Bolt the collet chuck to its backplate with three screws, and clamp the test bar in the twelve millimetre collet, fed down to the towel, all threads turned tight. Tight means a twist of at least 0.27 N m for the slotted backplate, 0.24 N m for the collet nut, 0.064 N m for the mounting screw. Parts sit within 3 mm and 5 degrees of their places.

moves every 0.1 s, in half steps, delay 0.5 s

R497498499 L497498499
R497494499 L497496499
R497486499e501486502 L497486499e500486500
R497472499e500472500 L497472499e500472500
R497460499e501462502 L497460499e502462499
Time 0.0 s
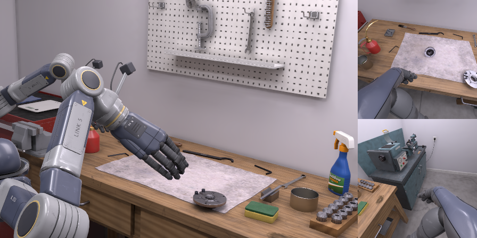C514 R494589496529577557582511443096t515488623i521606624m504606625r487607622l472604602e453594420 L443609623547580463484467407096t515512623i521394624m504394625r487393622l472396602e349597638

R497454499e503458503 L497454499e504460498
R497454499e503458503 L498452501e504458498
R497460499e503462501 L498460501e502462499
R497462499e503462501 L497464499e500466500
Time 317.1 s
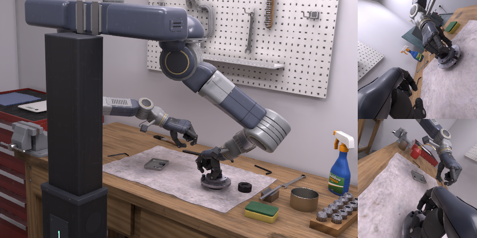C514 R531658645484597518436476573008t519530606i518564608m506543574r490541566l478539560e563586548 L517646688549586513419540543008t518470606i518436608m506456574r490460566l479461560e401606668

Rt497501499
hold
Rt498502499
hold
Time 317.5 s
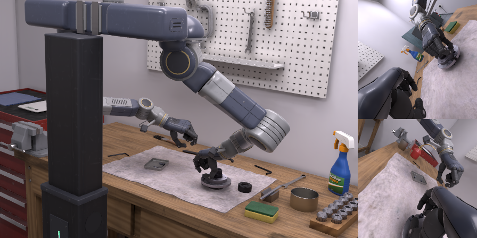C514 R528659648484597518436476573010t519529607i518564608m506543574r490541566l478539560e563587551 L517646688549586513419540543008t518470606i518436608m506456574r490460566l479461560e401606668

R499498503503500501500
R500494504506500504500
R500490506510500509500t499502499
R501488508513500512500
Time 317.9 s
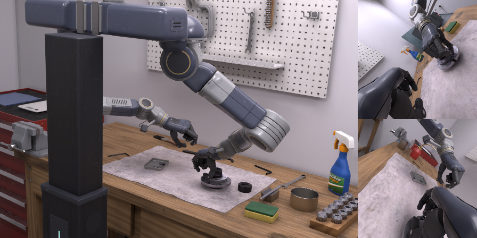C514 R528659649484597519436476573009t517529607i518564608m506543574r490541566l478539560e563587551 L517646688549586513419540543008t518470606i518436608m506456574r490460566l479461560e401606668

R501488508513500512500
R501490508513498510500
R500494504509498507500
hold
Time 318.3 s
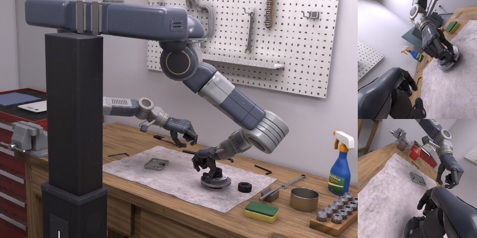C514 R528659649483596521437473573009t517530607i518564608m506543574r490541566l478539560e562588550 L517646688549586513419540543008t518470606i518436608m506456574r490460566l479461560e401606668

hold
R497500499
Rt500500501
R500500496t500499501
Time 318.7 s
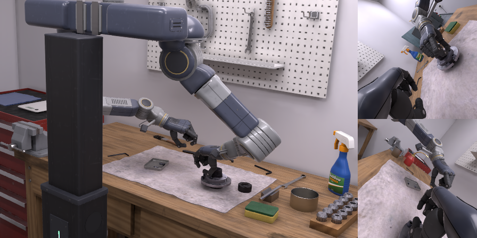C514 R527656651475592529439461569007t517531606i518564608m506543574r490541566l478539560e557594548 L517646688549586513419540543008t518470606i518436608m506456574r490460566l479461560e401606668

R506500489498502501500t501499501
R510502483
R513502478
R512504482
R505508491
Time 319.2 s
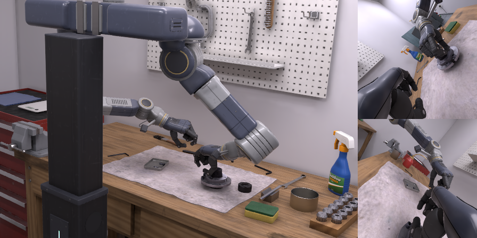C514 R528656651474591531440459569007t516531606i518564608m506543574r490541566l478539560e556594548 L517646688549586513419540543008t518470606i518436608m506456574r490460566l479461560e401606668

R496508502
R486506512t500499500
R480504521
R479504524
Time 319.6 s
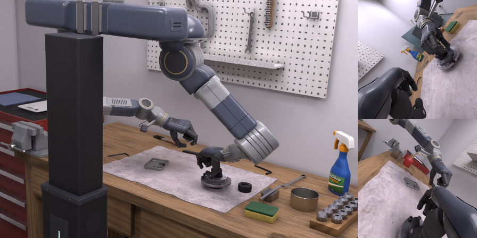C514 R531656647474592530440460570008t517531607i518564608m506543574r490541566l478539560e555594544 L517646688549586513419540543008t518470606i518436608m506456574r490460566l479461560e401606668

R486498519t499499501
R493488509
R501486497
R509492485
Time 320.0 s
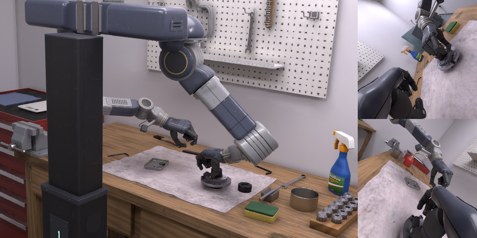C514 R529657649473592530441460570007t518531606i518564608m506543574r490541566l478539560e555594545 L517646688549586513419540543008t518470606i518436608m506456574r490460566l479461560e401606668

R515498479e490504485
R514502477t500501499e490504485
R512506482
R505510491
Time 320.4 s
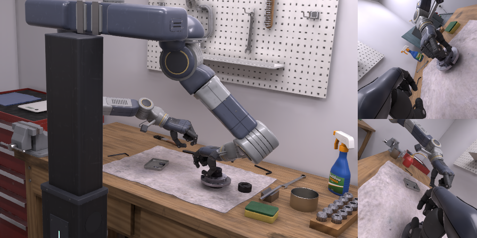C514 R527656652474592530441460570009t518530607i518564608m506543574r490541566l478539560e556594548 L517646688549586513419540543008t518470606i518436608m506456574r490460566l479461560e401606668

R495508504
R486504512
R483500518
R480500519
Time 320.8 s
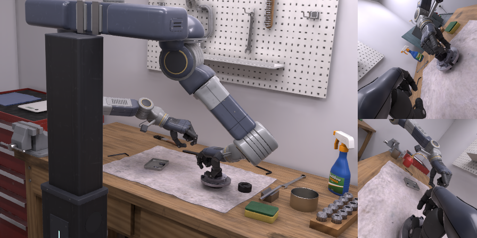C514 R530656648474591531440460569008t518530607i518564608m506543574r490541566l478539560e555594545 L517646688549586513419540543008t518470606i518436608m506456574r490460566l479461560e401606668

R484496515
R492488507
R498486501t499500501
hold
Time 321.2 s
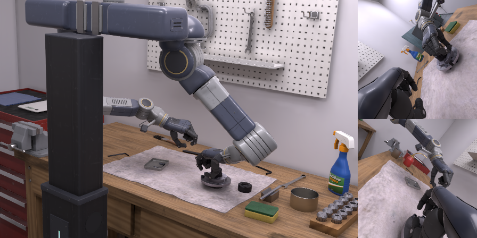C514 R529658649473592530441460570008t518530606i518564608m506543574r490541566l478539560e554595546 L517646688549586513419540543008t518470606i518436608m506456574r490460566l479461560e401606668

hold
Rt499500500
hold
R498500501497502499500
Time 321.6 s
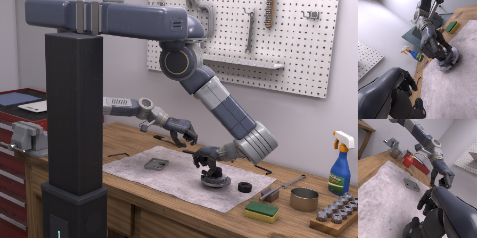C514 R527656652474592530441460570008t518530606i518564608m506543574r490541566l478539560e555595548 L517646688549586513419540543008t518470606i518436608m506456574r490460566l479461560e401606668

R501500502494504496500
R503500503490508491500
R503500503484514487500t499500499
R503502503484516487500
R502500504487512490500t501500500
R499498503493506494500t501500500
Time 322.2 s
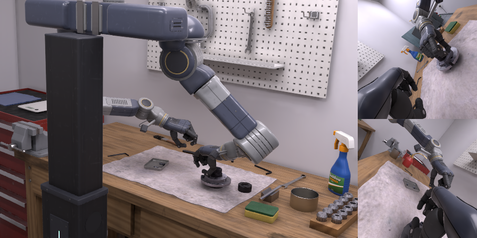C514 R527656652475592529441461571008t517530607i518564608m506543574r490541566l478539560e557593548 L517646688549586513419540543008t518470606i518436608m506456574r490460566l479461560e401606668

R497498499498502496500
hold
hold
hold
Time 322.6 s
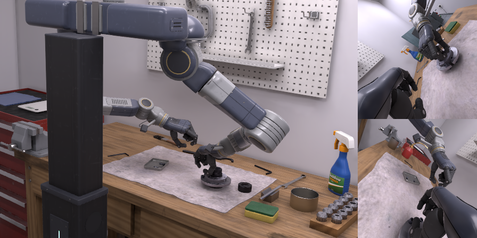C514 R528657653484596522445473579008t517530606i518564608m506543574r490541566l478539560e564586552 L517646688549586513419540543008t518470606i518436608m506456574r490460566l479461560e401606668

R499500498500502500500
R500500496
R507500484
R514500475e491506471
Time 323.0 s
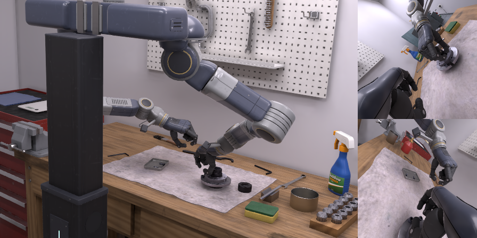C514 R529657653488597519447477581008t517530606i518564608m506543574r490541566l478539560e567582554 L517646688549586513419540543008t518470606i518436608m506456574r490460566l479461560e401606668

R510504481e489510479
R501508493e492510497
R495508504e497506510
R490506513e503504518
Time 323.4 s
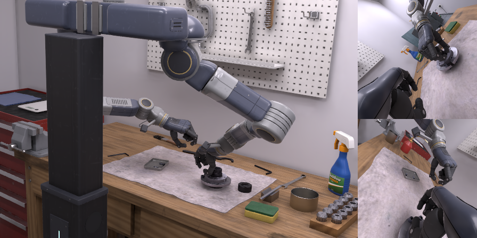C514 R529657653488597519447477582008t517530606i518564608m506543574r490541566l478539560e567582554 L517646688549586513419540543008t518470606i518436608m506456574r490460566l479461560e401606668

R487504516t500499501e505504522
R489502515t500499502e504502520
R494496511e503498514
R501490502e503494503
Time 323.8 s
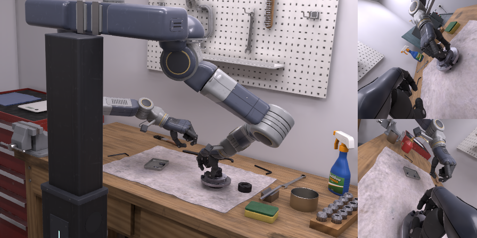C514 R531658649488597519447477582008t517531606i518564608m506543574r490541566l478539560e565583550 L517646688549586513419540543008t518470606i518436608m506456574r490460566l479461560e401606668

R509492485500500500500e498498484
R513496473e492502471
R507504480t500500499
R500510494
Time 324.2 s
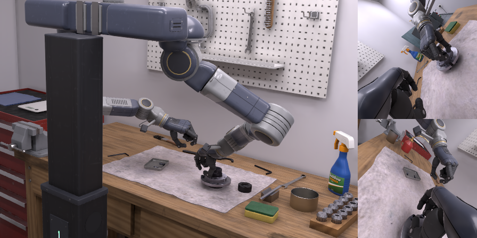C514 R528658652488597519447477582008t519530606i518564608m506543574r490541566l478539560e567583554 L517646688549586513419540543008t518470606i518436608m506456574r490460566l479461560e401606668

R494508507
R490504513
R488504518t500500501
R492500516
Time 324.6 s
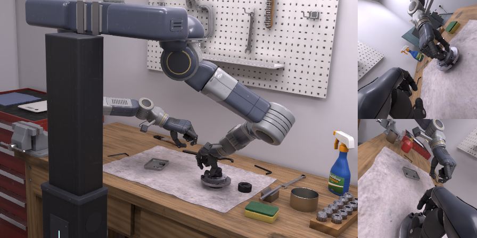C514 R531657650488597519447478582008t518530607i518564608m506543574r490541566l478539560e566582551 L518646688549586513419540543008t518470606i518436608m506456574r490460566l479461560e401606668

R496494510
R501488502t498500501
R509490485
R513496473t499500500
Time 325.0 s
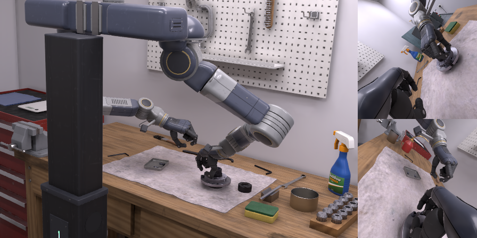C514 R530659650487597519447477582008t518530606i518564608m506543574r490541566l478539560e566583552 L517646688549586513419540543008t518470606i518436608m506456574r490460566l479461560e401606668

R509504479
R499510492t500500499
R493508505
R491504515
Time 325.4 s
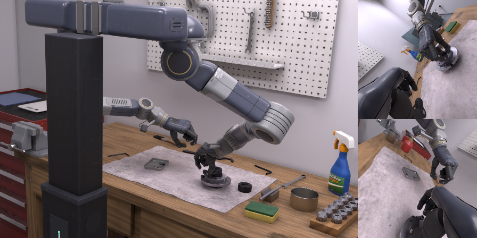C514 R529658653488597519447478582008t518530607i518564608m506543574r490541566l478539560e567582554 L517646688549586513419540543008t518470606i518436608m506456574r490460566l479461560e401606668

R490502517
R492500516
R495494509t499500501
R501488502
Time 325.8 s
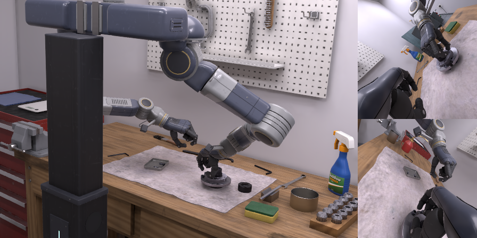C514 R531658649488597519447477582008t517531606i518564608m506543574r490541566l478539560e565583550 L517646688549586513419540543008t518470606i518436608m506456574r490460566l479461560e401606668

R507490486
R513496473e490506470
R509504479e487512477
R500510494
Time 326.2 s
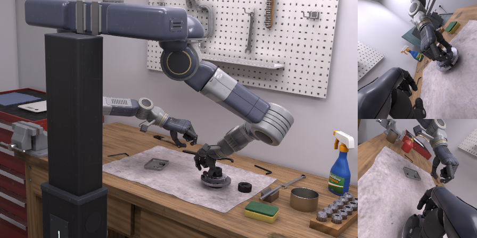C514 R529659652487597519447478582008t519530606i518564608m506543574r490541566l478539560e566583554 L517646688549586513419540543008t518470606i518436608m506456574r490460566l479461560e401606668

R493508505
R490502513
R490502517
R492502516
